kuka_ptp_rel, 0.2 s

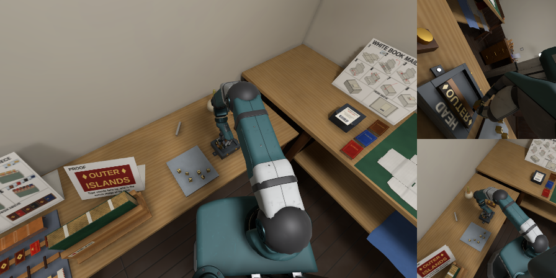R joints -10 73 70 79 147, 502 82 71, -21 29 -93, -82 -58 1, 5, tips 15 33 124, 15 61 125, 7 45 64. Torso joints 785. Base. Head -2 58. Camera 9 171 923, 53 -2 -85, -3 -100 0

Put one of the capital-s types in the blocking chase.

PTP_REL {A1 -0.16, A2 1.48, A3 -1.19, A4 -0.30, A5 0.13}
GRIP(0.0)
